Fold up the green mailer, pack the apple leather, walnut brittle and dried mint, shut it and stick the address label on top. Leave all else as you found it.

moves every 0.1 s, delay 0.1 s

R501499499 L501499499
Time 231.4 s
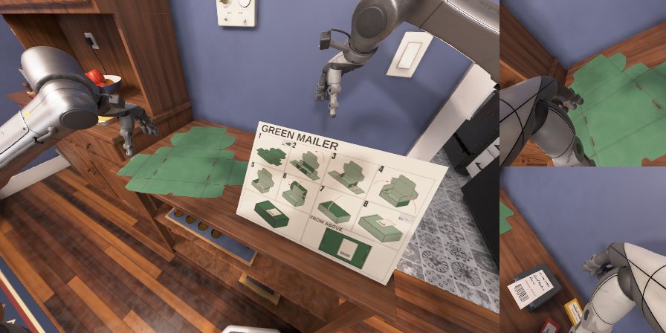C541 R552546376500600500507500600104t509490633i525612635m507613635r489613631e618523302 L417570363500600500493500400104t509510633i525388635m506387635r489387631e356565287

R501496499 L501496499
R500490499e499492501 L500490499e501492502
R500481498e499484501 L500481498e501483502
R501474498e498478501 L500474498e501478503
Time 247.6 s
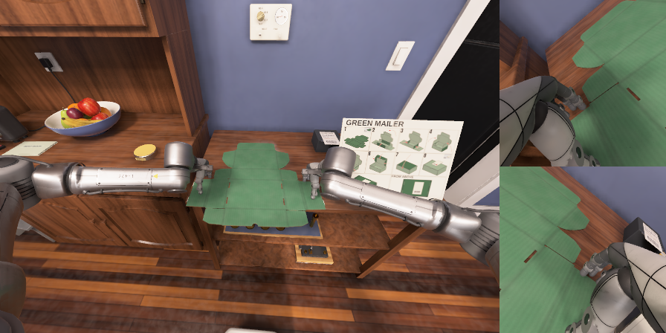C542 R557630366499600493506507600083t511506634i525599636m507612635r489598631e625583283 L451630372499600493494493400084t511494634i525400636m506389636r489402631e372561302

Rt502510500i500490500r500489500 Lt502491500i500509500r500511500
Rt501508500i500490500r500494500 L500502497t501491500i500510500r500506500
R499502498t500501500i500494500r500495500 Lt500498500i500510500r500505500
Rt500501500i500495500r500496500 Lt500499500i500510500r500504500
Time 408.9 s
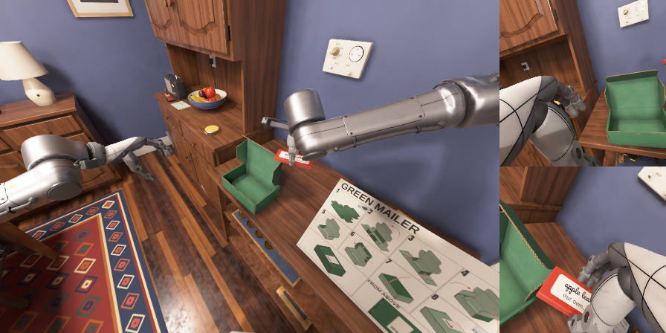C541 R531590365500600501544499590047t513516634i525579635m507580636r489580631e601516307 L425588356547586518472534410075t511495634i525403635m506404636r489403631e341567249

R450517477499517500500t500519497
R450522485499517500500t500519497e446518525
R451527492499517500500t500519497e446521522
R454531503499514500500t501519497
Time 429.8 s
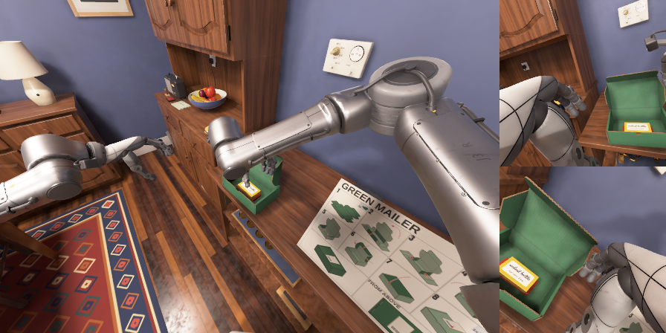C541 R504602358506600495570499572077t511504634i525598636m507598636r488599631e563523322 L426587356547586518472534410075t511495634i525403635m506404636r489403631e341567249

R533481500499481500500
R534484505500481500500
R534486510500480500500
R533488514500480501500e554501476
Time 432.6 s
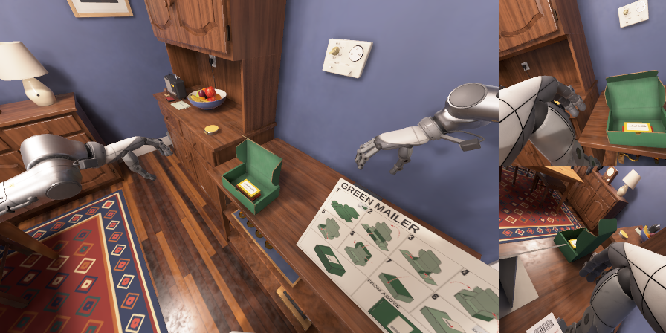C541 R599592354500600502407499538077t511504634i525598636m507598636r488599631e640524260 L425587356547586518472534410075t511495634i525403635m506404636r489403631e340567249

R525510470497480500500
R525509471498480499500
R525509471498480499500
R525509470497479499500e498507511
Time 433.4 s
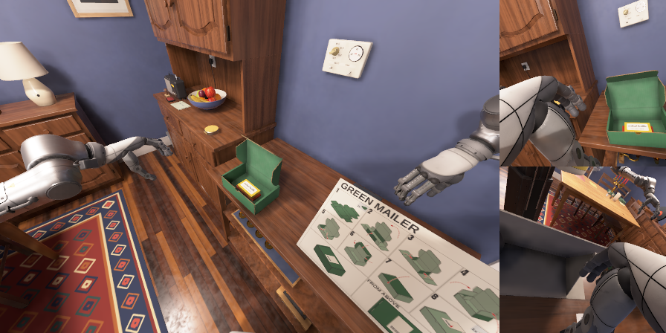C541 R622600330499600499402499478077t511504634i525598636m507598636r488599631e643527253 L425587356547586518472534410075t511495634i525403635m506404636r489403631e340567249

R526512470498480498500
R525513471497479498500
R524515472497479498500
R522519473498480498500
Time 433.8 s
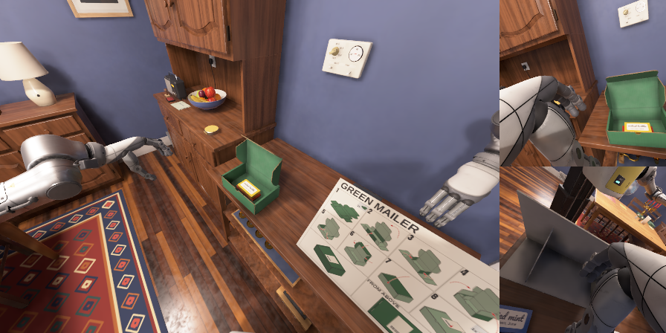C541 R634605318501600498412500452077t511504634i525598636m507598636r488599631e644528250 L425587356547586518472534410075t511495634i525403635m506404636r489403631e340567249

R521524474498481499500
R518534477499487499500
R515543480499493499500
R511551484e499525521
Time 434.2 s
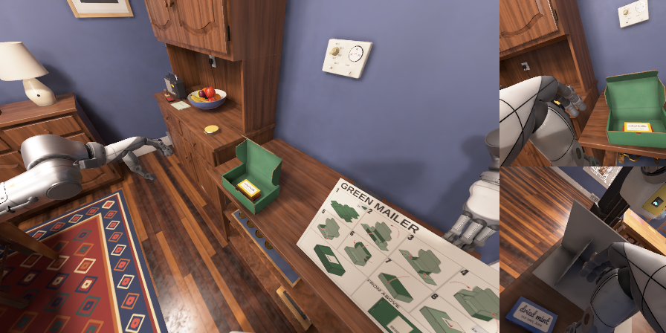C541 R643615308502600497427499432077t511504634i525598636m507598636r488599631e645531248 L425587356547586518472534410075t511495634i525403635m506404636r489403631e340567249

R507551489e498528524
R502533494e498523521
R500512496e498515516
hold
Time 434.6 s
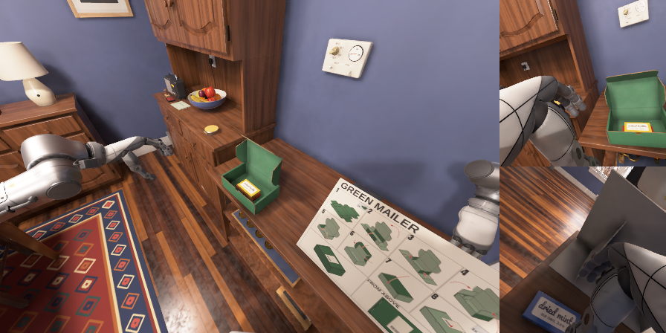C541 R646634304502600496428499430077t511504634i525598636m507598636r488599631e645537251 L425587356547586518472534410075t511495634i525403635m506404636r489403631e340567249

hold
R500518499
R502537500
R501548499
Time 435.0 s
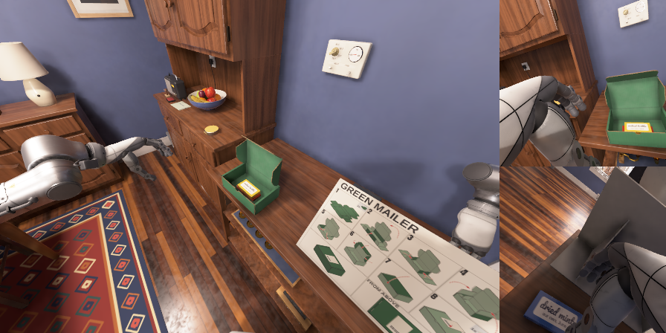C541 R647636304503600497428500430077t511504634i525598636m507598636r488599631e646538252 L425588356547586519472535410075t511495634i525403635m506404636r489403631e341567249

R500545499
R499538498e492533525
R498529497e492529522
R498516498e493522518
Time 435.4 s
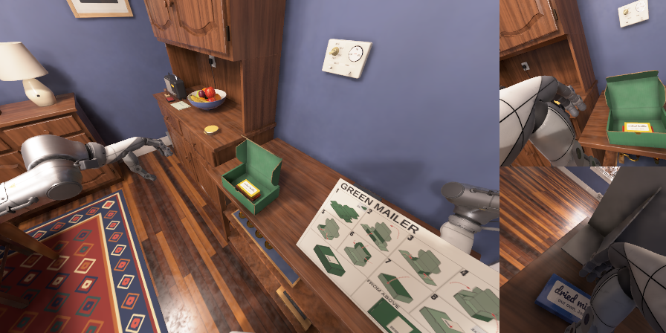C541 R648655303502600496428499430077t511504634i525598636m507598636r488599631e644549258 L425588356547586518472534410075t511495634i525403635m506404636r489403631e340567249

Re494514515
hold
Rt500501500i500499500m500498500r500498500
Rt501504500i500496500m500495500r500495500
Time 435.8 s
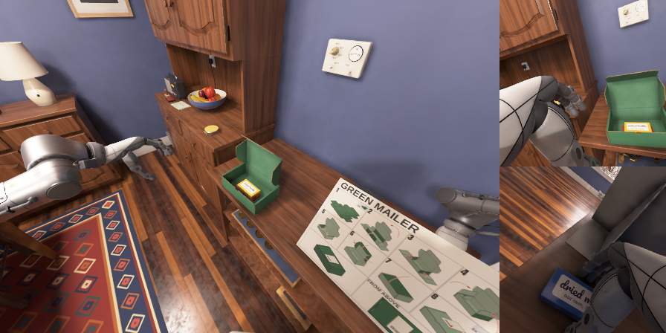C541 R648659303503600496428499430077t511504634i525598636m507598636r488599631e644550260 L425587356547586518472534410075t511495634i525403635m506404636r489403631e340567249

Rt501508500i500493500m500492500r500492500
Rt502510500i500490500m500490500r500490500
Rt502511500i500489500m500489500r500489500
Rt502510500i500489500m500489500r500489500
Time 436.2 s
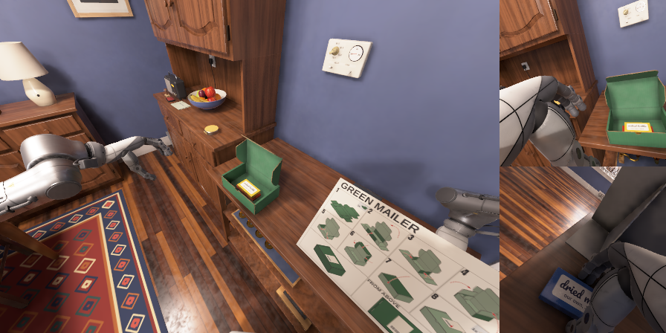C541 R648659303503600496428499430063t512511634i525591636m507590636r488591631e644550260 L425587356547586518472534410075t511495634i525403635m506404636r489403631e340567249

Rt501508500i500495500m500494499r500495500
Rt500501499i500499499m500499499r500499500
Rt500509499i499497499m500499499r500499500
Rt501515498i499492499m499496499
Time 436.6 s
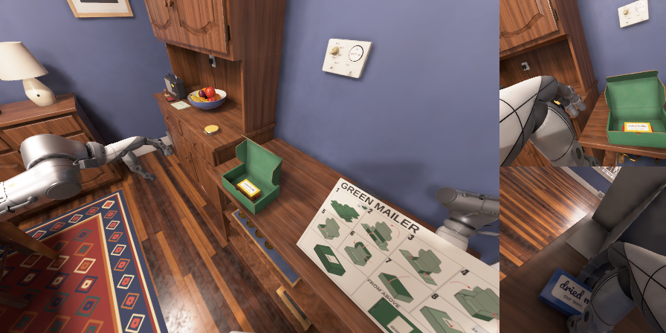C541 R648659303503600496428499430052t513515634i525584635m507584635r488583632e644550260 L425587356547586518472534410075t511495634i525403635m506404636r489403631e340567249

Rt501518498i499491499r500498499
Rt501518498i500490499m500493499r500497499
Rt501518498i500489499
Rt501518497
Rt501518497
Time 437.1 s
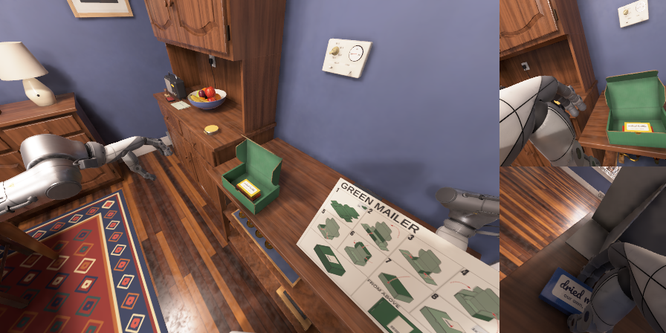C541 R648659303503600496428499430050t513517634i525583635m507583636r488583631e644550260 L425587356547586518472534410075t511495634i525403635m506404636r489403631e340567249

Rt501518497
Rt501518497i499490498
R498495499t501518497
R498486500t501518497
R497472501t501518497
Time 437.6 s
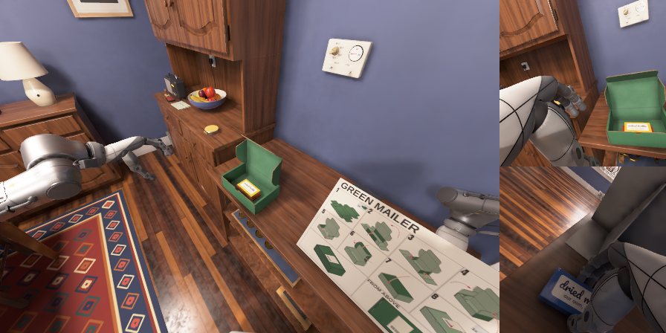C541 R648658303503600496428499430049t513517634i525582635m507583636r488583631e644550260 L425587356547586518472534410075t511495634i525403635m506404636r489403631e340567249

R496458502t501518497
R495449502t501518497
R495444503t501518497
R495446504500504500500t501518497
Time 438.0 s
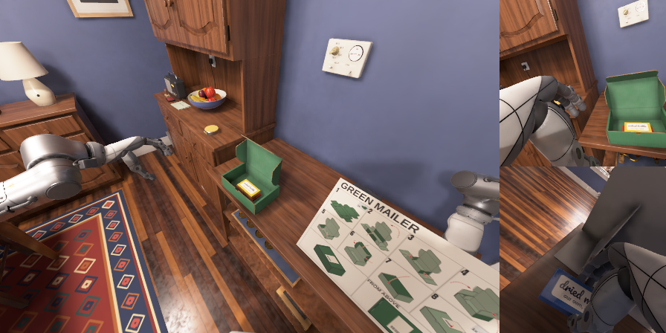C541 R646640305503600497428500430049t513517634i525582635m507583636r488583631e645542255 L425587356547586518472534410075t511495634i525403635m506404636r489403631e340567249

R494452505499512500500t501518497
R492458507499518500500t501518497e498492504
R489461511500520500500t501518497e497491506
R485463514500520500500t501518497
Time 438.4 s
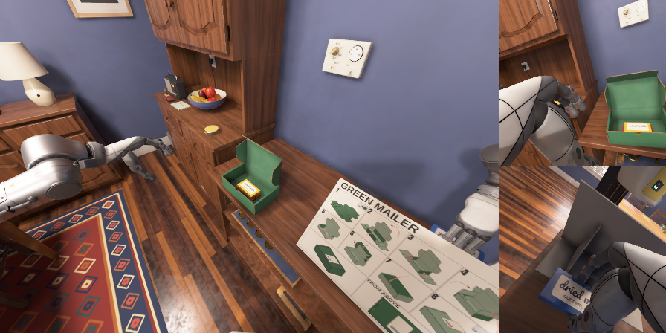C541 R644621308503600496417500444049t513517634i525582635m507583636r488583631e645533249 L425587356547586518472534410075t511495634i525403635m506404636r489403631e340567249

R481466517500520501500t501518497
R478470520500520501500t501518497
R475476523500520500500t501518497
R473481526500520500500t501518497
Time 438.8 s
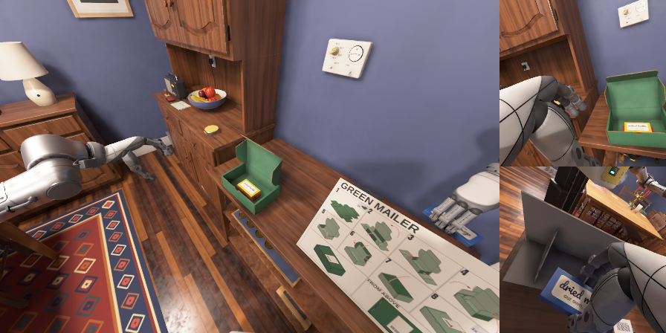C541 R636607316502600495405500470049t513517634i525582635m507583636r488583631e645528246 L425587356547586518472534410075t511495634i525403635m506404636r489403631e340567249

R471484527500520501500t501518497
R470487528501520501500t501518497
R470489528501520500500t501518497
R470491528501519500500t501518497
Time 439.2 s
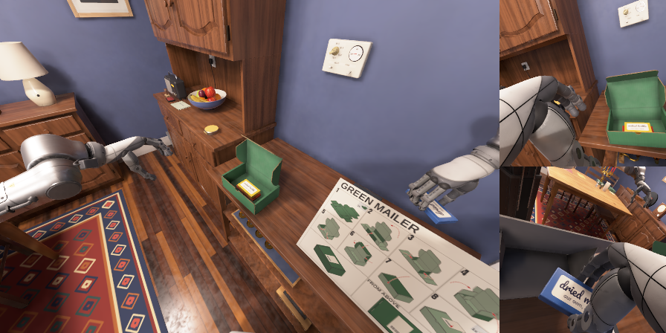C541 R625601328500600495400500498049t513517634i525582635m507583636r488583631e644526248 L425587356547586518472534410075t511495634i525403635m506404636r489403631e340567249

R469491529501520500500t501518497
R469491529501520500500t501518497e495502522
R469490528501520500500t501518497e494500523
R469490528501520500500t501518497
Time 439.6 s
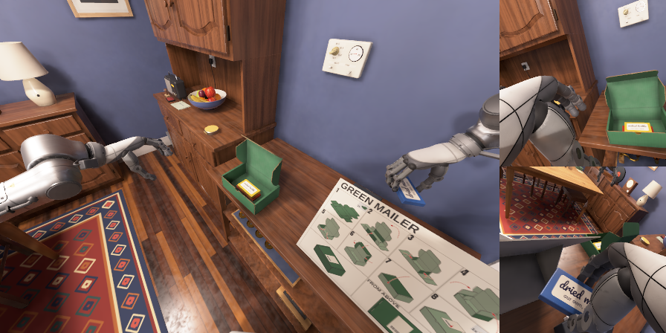C541 R613597340499600494404500527049t513517634i525582635m507583636r488583631e643526252 L425587356547586518472534410075t511495634i525403635m506404636r489403631e340567249

R469490528501520500500t501519497
R469491529501520500500t501519497
R469491528502520500500t501518497
R469491528502520500500t501518497
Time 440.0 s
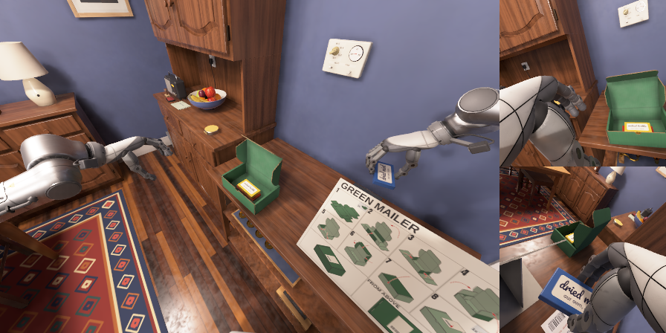C541 R601593352497600495415500553049t513517634i525582635m507583636r488583631e641523257 L425587356547586518472534410075t511495634i525403635m506404636r489403631e340567249

R469491528501520499500t501518497
R469491528501520499500t501519497e487497531
R468491528501520499500t501519497e486496531
R468491527501519500500t500518497e484496532
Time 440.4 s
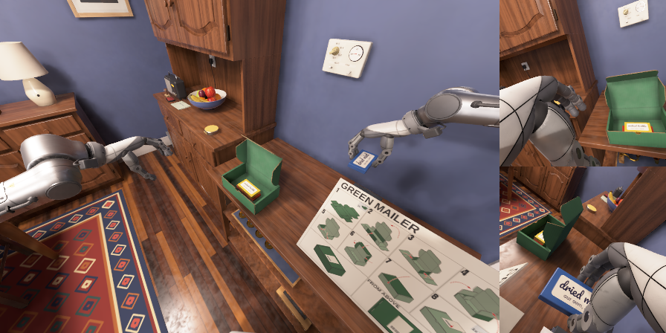C541 R590589364496600496434501575049t513517634i525582635m507583636r488583631e638521264 L425587356547586518472534410075t511495634i525403635m506404636r489403631e340567249

R466492526501519500500t500518497e483498533
R464493523502520499500t500518497
R461494519502520499500t500519497
R458496514501520499500t500519497
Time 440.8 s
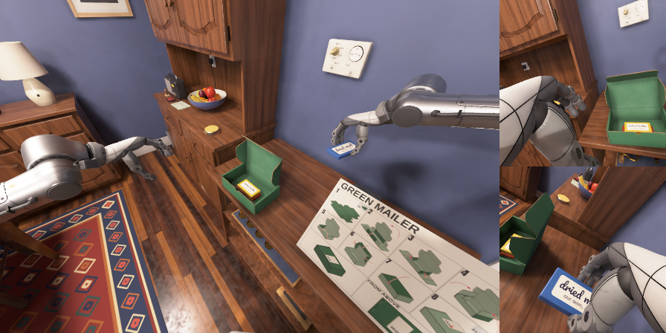C541 R576585375495600497458501591049t513517634i525582635m507583636r488583631e632518274 L425588356547586518472534410075t511495634i525403635m506404636r489403631e341567249

R457498509501520499500t500519497
R456501502501520500500t500518497
R456504495501519500500t500518497e480505528
R457506488501519500500t500519497r501498500e479504527
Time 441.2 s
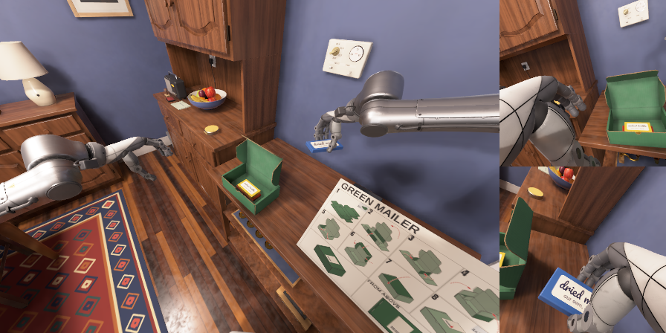C541 R560584379495600499485500599049t513517634i525582635m507583636r488583631e625517285 L425588356547586518472534410075t511495634i525403635m506404636r489403631e341567249

R458506484500520500500t500519497
R460507480500520500500t500519497
R461508478500520499500t500518497r500498500
R462509477500520499500t500518497
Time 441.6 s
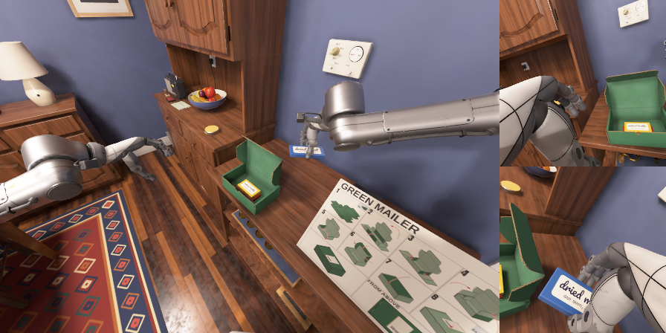C541 R545586373495600501510500599049t513517634i525582635m507583636r489583631e616517295 L425588356547586518472534410075t511495634i525403635m506404636r489403631e341567249

R461509476499520500500t500519497e467503527
R462510476499519500500t500519497i499491499e465503526
R462510477499519500500t500519497e463504525
R462511480499520499500t500518497e458508526
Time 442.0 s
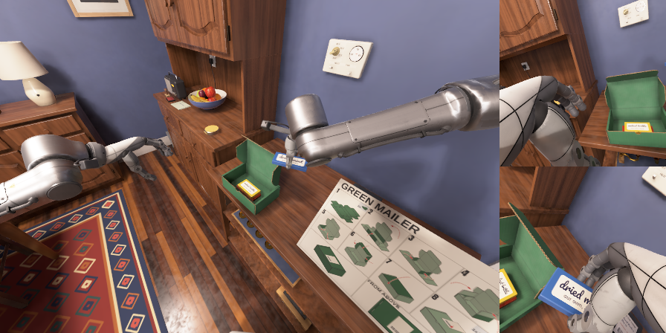C541 R529590363495600503541500591049t513517634i525582635m507583636r489583631e602516306 L425588356547586518472534410075t511495634i525403635m506404636r489403631e341567249

R460514482499520499500t500518497e455509525
R460517487499520499500t500518497
R460520491499520500500t500518497
R461524498500516500500t500518497
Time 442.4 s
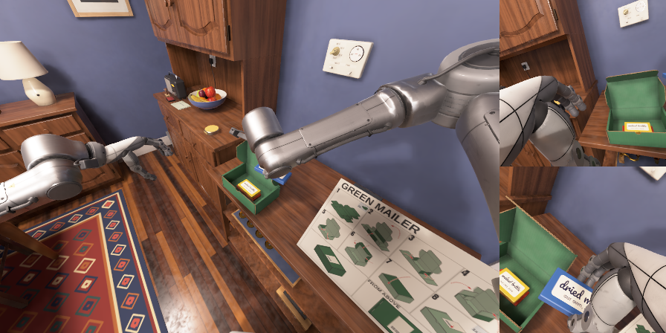C541 R514596358496600503565500576049t513517634i525582636m507583636r489583631e582518316 L425587356547586518472534410075t511495634i525403635m506404636r489403631e341567249

R460529506500509500500t500518497
R461534515500504500500t500518497
R464537522t501518497e464534510
R467539527t501518497e468534507
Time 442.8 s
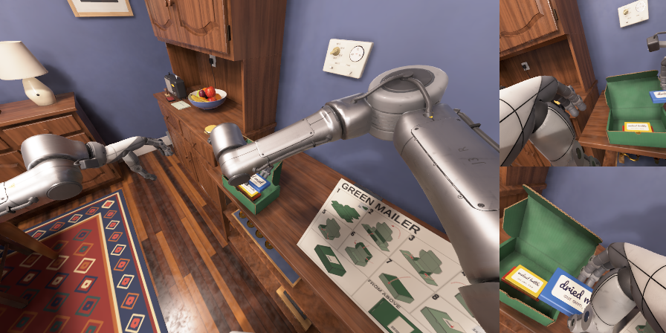C541 R498609362497600503575500567049t513517634i525582636m507583636r489583631e562527323 L426587356547586518472534410075t511495634i525403635m506404636r489403631e341567249

R470538530t501518497e469536505
R477538533t501518497e474537502
R489537538t501518497e482537501
R502534540t501518497e490534500 Le504507516
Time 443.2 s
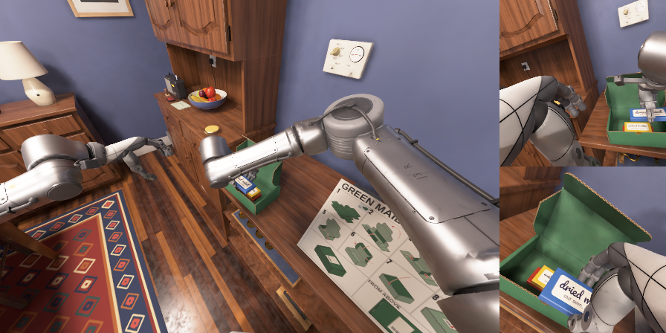C541 R487624375497600502575500567049t513517634i525582636m507583636r489583631e547539325 L426587356547586518472534410075t511495634i525403635m506404636r489403631e341566249

R513526540t501518497
R515520529t501518497
R509508514t501518497
Rt501518497
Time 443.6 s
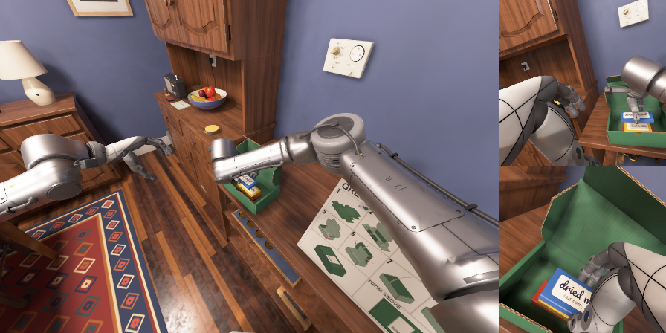C541 R491634388497600503575501567049t513517634i525582636m507583636r489583631e543550325 L426587356547586518472534410075t511495634i525403635m506404636r489403631e341566249

R500499499t501518497
Rt501518497
Rt501518497
R500501499t501518497
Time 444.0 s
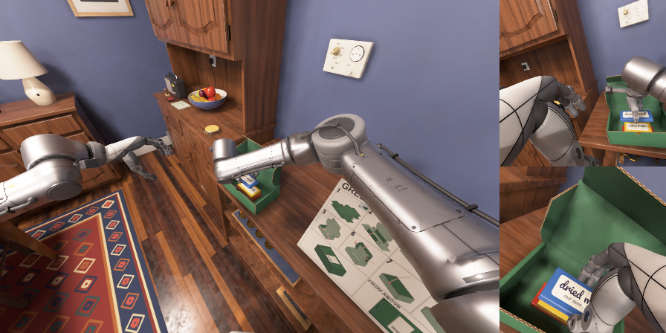C541 R491634389497600504574500567049t513517634i525582636m507583636r489583631e544550325 L426587356547586518472534410075t511495634i525403635m506404636r489403631e341566249

R500501499t501518497
R500501499t501518497
Rt501518497
Rt501518497
Rt501518497
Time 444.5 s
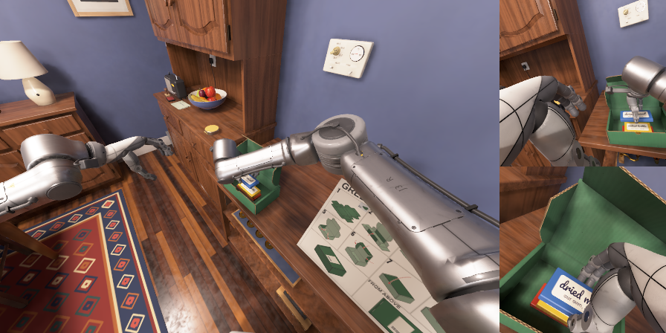C541 R492635389496600504574500567049t513517634i525582636m507583636r489583631e544550325 L426587356547586518472534410075t511495634i525403635m506404636r489403631e341566249

R500502499t501518497
R505513504t501518497
R509525508t501518497
R507531506500501500500t501518497
R503531502t501518497e493527496
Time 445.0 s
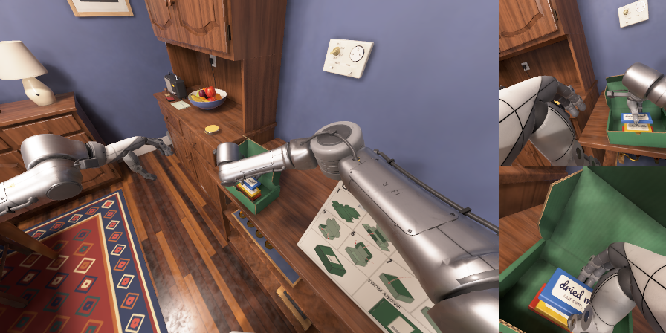C541 R494641392497600503574500567049t513517634i525582636m507583636r489583631e544554325 L426587356547586518472534410075t511495634i525403635m506404636r489403631e341566249

R500525499t501518497r499498500e491522497
R499517498t500514498i499493499m500496499
R499509498t500505500i500498500m500499500r500499500
Rt500499500i500501500m500501500r501500500
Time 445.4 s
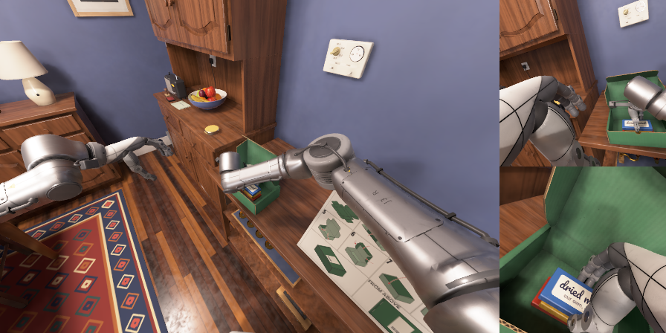C541 R495651392497600503575500566050t513517634i525582636m507583636r488583632e542561324 L426588356547586518472534410075t511495634i525403635m506404636r489403631e341567249

Rr501501500
Ri500501500m500501500r500502500
R499501498t500500499i500501500m500501500r500502500
Rt500498500i500503500m500503500r500504500
Rt499494500i500507500m500507500r500506500
Rt499492500i500509500m500509500r500509500
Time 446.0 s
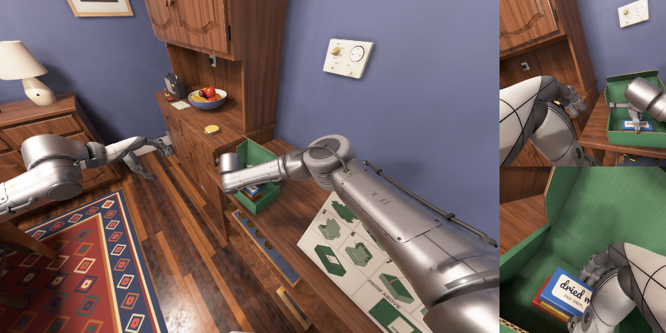C541 R495651392496600504575500566055t513514634i525585636m507585636r489586632e542562323 L426588356547586518472534410075t511495634i525403635m506404636r489403631e341567249

Rt499493500i500509500m500509500r500509500
hold
hold
hold
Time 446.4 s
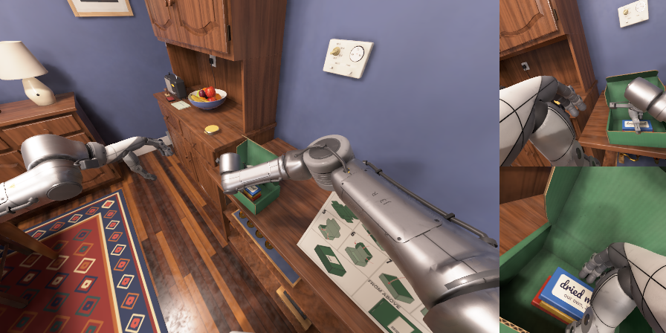C541 R495651392497600504575500566073t511506634i525595636m507595636r489596632e542562324 L426588356547586518472534410075t511495634i525403635m506404636r489403631e341567249

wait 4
R499500498
hold
hold
R497478495
R494458491
R488451482e507470504
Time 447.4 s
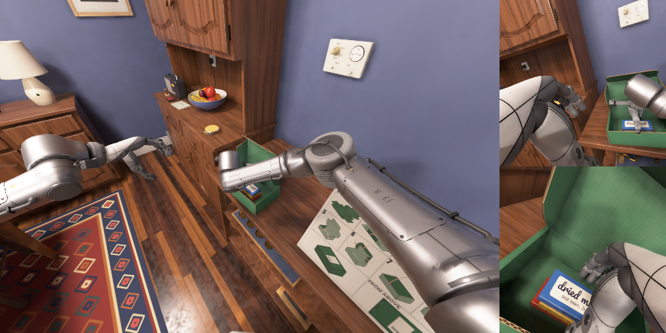C541 R495648392497600504575500566074t511505634i525596636m507596636r489597632e542560324 L426588356547586518472534410075t511495634i525403635m506404636r489403631e341567249

R484459472499499500500
R483464465499494499500
R486469462499488499500
R494468463498484499500
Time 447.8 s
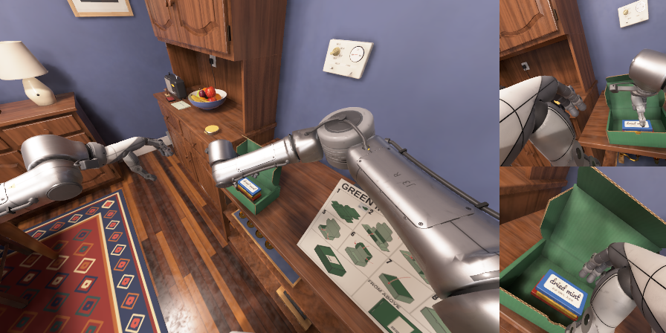C541 R489629381497600504571499570075t511505634i525596636m507596636r489597632e546547325 L426588356547586518472534410075t511495634i525403635m506404636r489403631e341567249

R504467465498482499500e531472499
R512466468498481499500e539469496
R517466470498481498500e545470493
R520466472498481498500e548472490
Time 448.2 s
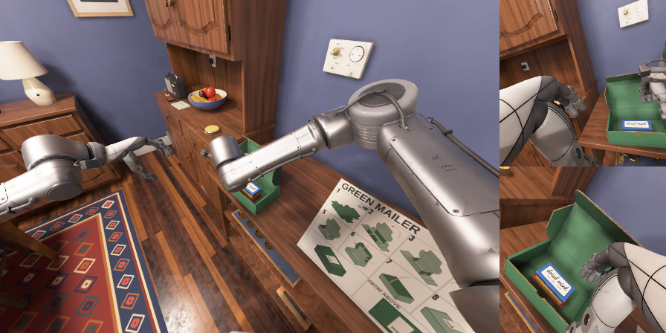C541 R492615367497600503551499586075t511505634i525596636m507596636r489597632e557533325 L426587356547586518472534410075t511495634i525403635m506404636r489403631e341566249

R521466473498481498500
R521466473498481499500
R521465473498481499500
R522466472499481498500
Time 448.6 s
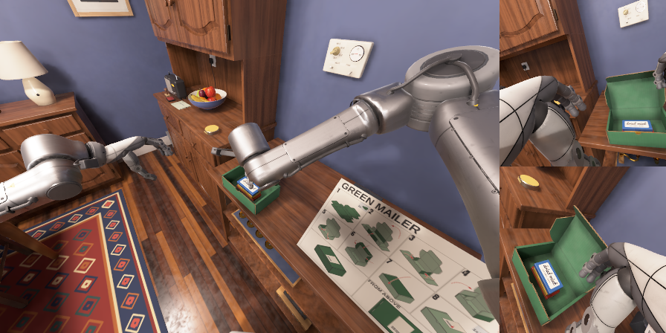C541 R501601357499600501526499597075t511505634i525596636m507596636r489597632e574521320 L426587356547586518472534410075t511495634i525403635m506404636r489403631e341566249

R520468474499482498500e546480476
R512479483499489499500
R503492492
R498500498499499500500
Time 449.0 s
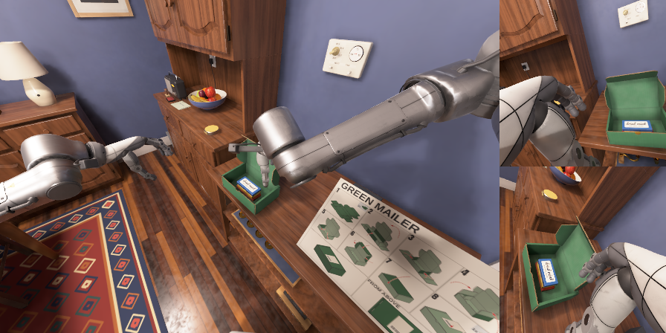C541 R508590349500600501507499600075t511505634i525596636m507596636r489597632e588511312 L425587356547586518472534410075t511495634i525403635m506404636r489403631e341566249

hold
hold
hold
B500503498
